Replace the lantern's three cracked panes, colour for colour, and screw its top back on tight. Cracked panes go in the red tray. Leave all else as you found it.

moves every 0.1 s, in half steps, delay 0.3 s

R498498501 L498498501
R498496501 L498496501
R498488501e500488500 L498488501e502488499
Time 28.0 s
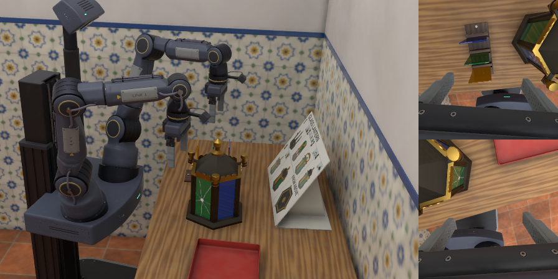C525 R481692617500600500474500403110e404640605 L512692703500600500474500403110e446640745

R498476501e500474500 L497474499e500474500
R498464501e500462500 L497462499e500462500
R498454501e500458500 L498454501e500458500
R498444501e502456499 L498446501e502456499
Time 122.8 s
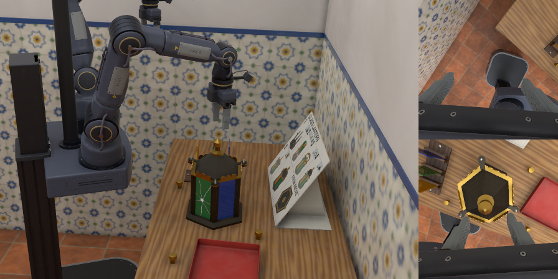C525 R514677650500600500544500410060e445598619 L442647796500600500552500414110e371596765

hold
R497504499500500500494
R500526500
R500550500499500498492
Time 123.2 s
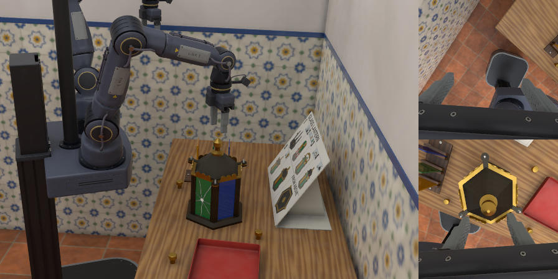C525 R513680650499600500545500411060e445598619 L442647796500600500552500414110e371596765

R499560498
R498558496
R497550499
R497542499
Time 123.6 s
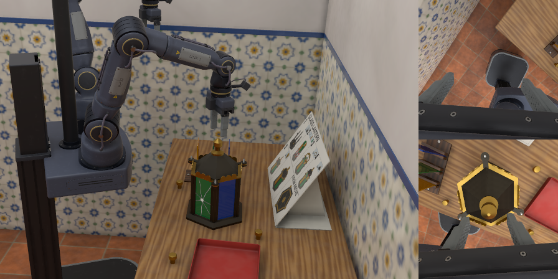C525 R513686651500600500545500411059e447599619 L442647796500600500552500414110e371596765

R497524499
R497508499
hold
R500498500500500500470
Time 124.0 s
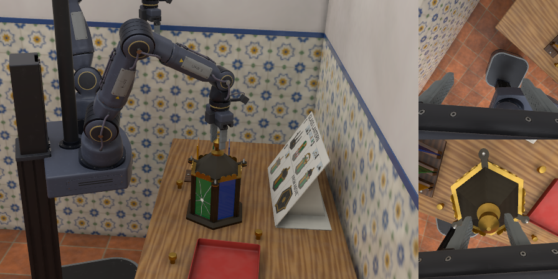C525 R513697650500600500545500411052e452600620 L442647796500600500552500414110e371596765

hold
hold
hold
hold
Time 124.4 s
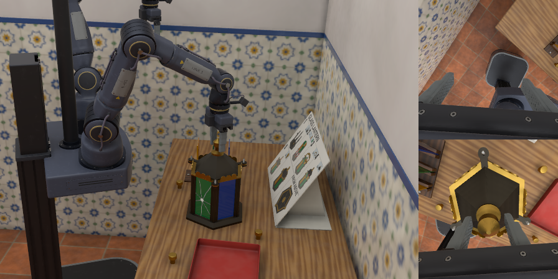C525 R513698650500600500545500411052e452601620 L442647796500600500552500414110e371596765

hold
hold
hold
hold
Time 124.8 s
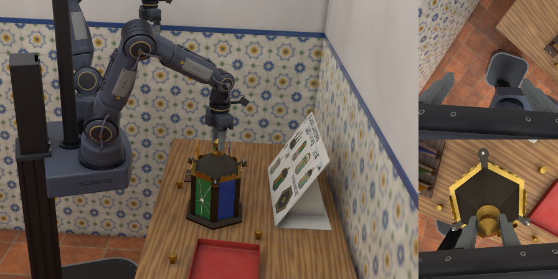C525 R513698650500600500545500411033e452601620 L442647796500600500552500414110e371596765

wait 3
R496500497
hold
hold
R497486499
R497470499
R497458499
R496458495
R481462478500508500500
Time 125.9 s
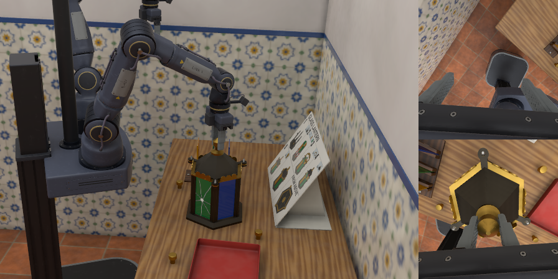C525 R513696650500600500545500411031e452600620 L442647796500600500552500414110e371596765

R461470457500518500500
R436480429500528500500
R420488410500536500500
R414494402500538500500
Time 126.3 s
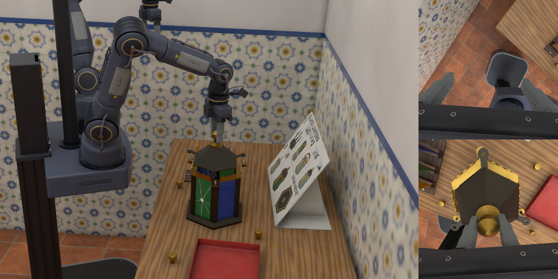C525 R511689647500600500542500409031e447599619 L442647796500600500552500414110e371596765

R415502404500538500500
R418526409500538500500
R424554417498534501500
R445586438498524501500
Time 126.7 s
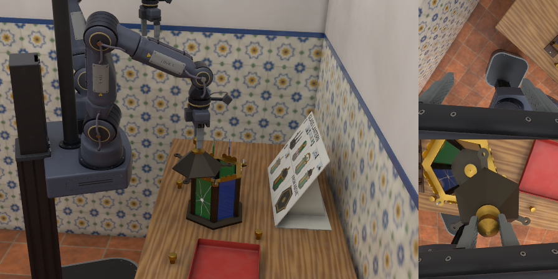C525 R495687629500600500518500402031e428595616 L442646796500600500552500414110e371596765

R468608462498514501500
R485620483
R493626495501502502500
R498622501
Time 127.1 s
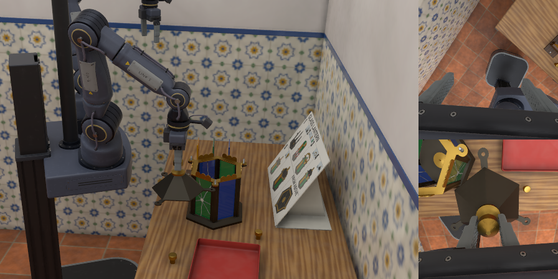C525 R482701614500600500497500400031e419594617 L442646796500600500552500414110e371596765

R498614501500500500500e619546471
R498590501e595546476
R497566504
R499540503
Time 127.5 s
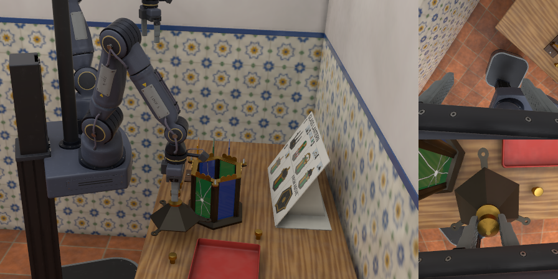C525 R481727612500600500495500400031e441598614 L442647796500600500552500414110e371596765

R498524501
R498512501
hold
hold
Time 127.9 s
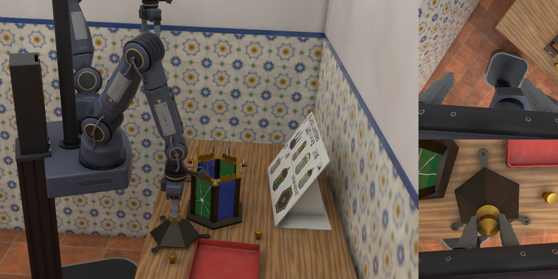C525 R480741612500600500495500400031e457607610 L442647796500600500552500414110e371596765

hold
R499500498500500500521
hold
hold
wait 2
